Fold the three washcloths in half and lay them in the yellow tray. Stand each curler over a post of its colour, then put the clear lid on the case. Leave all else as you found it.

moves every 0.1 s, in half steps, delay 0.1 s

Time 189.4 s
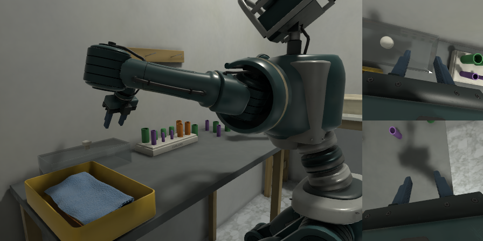C511 R583540553481597518568500573047e664510535 L430545471457582538567501574050e462497375

L459502473
L461500473
L463502473
L465502476
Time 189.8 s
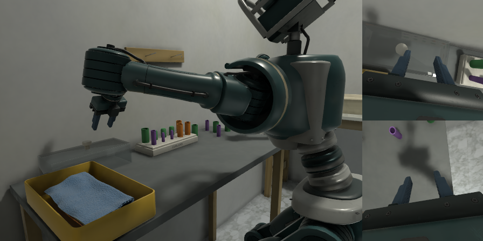C511 R583540553481597518568500573047e664510535 L423545466457582538567501574050e462498371

L466502480
L470502482502500500500
L476502485
L481502488
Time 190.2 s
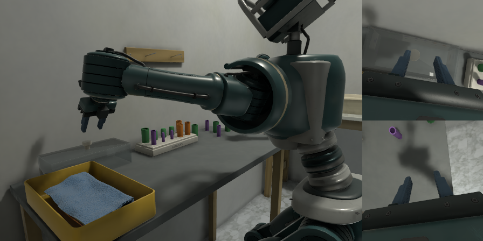C511 R583540553481597518568500573047e664510535 L415546460457582539567500574050e463500368

L485502490
L489502493
hold
hold
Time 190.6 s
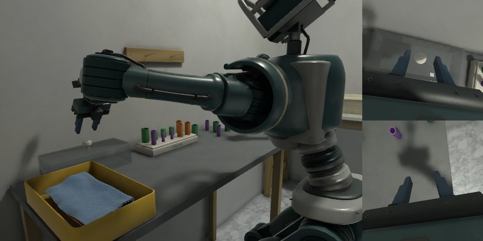C511 R583540553481597518568500573047e664510535 L412546459458582539567500574050e463501367

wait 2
R500502502
R498504504500502502500
R497506508498504504500
R497508510497506506500
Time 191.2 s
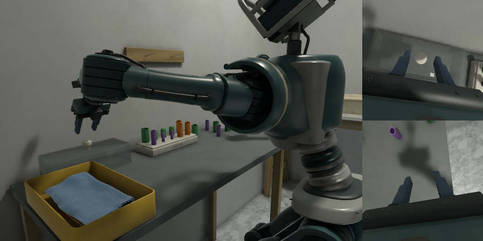C511 R583541553481597518569500573047e664511535 L412546459457582539567500574050e463501367

R493510511497508508500
R490512513497508508500e498522502 Le500498500
R486516514497508508500e498528504
R480516516497510510500e491534507
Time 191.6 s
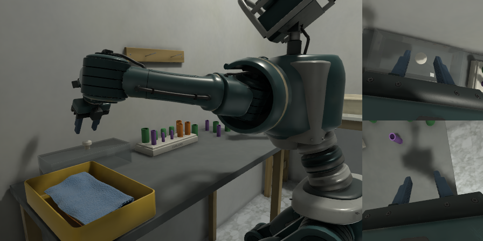C511 R582543556477596516572506569047e664515535 L412546459457582539567500574050e463501367

R478520516497510512500e489530505
R470520515497508512500e489532507
R464522512497506512500
R456520511497504512500e472532515
